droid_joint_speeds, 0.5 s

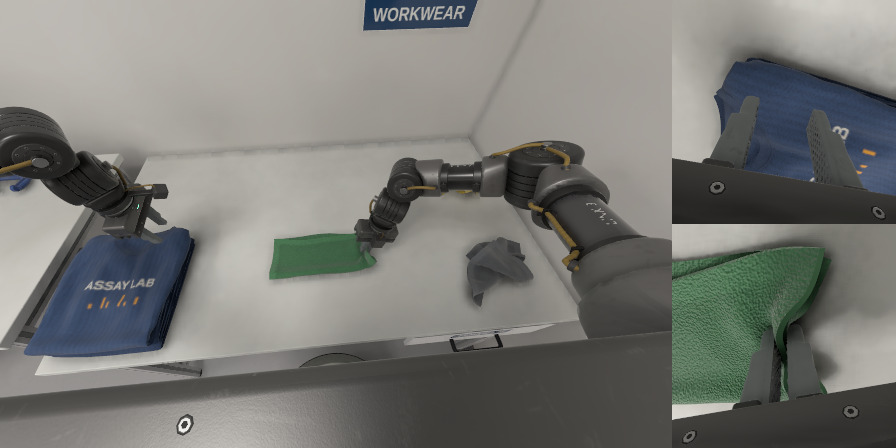R joints 74 25 -104 93 -58 -10 -26, 489 -130 781, 0 21 -98, 1 -98 -21, 7. L joints 108 56 -124 110 -64 -3 53, 496 406 941, 14 0 -99, -99 -1 -14, 40. Torso joints 766. Base. Head -5 55. Camera 122 -6 1451, 57 -5 -82, -9 -100 0

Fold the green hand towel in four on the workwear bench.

[0.13, -0.12, 0.05, 0.07, -0.22, 0.03, 0.24, 0.95, 0.00, 0.00, 0.00, 0.00, 0.00, 0.00, 0.00, 0.63, 0.000, 0.000, 0.000, 0.000, 0.00, 0.00]
